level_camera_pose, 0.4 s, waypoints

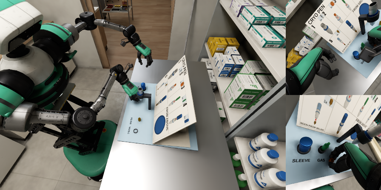R -74 678 544, 0 100 0, 80 0 -60, 12, tips 16 32 124, 24 58 125, 6 59 125, -10 40 62, -21 39 56. L -8 551 735, 0 100 -1, -88 0 47, 29, tips 15 -25 124, 23 -69 125, 6 -69 125, -10 -40 66, -22 -39 59. Base. Camera 704, -3 77 64, 100 3 0
R481669386500600500580500440012t500500500i500500500m500500500r500500500l500500500 L498638434500600499412500547029t500500500i500500500m500500500r500500500l500500500 B500500500

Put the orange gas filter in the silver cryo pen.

R481667386499600501580502440000t500504499i499498498m500498499l500500499 L498638434500600499412500548030r499500500
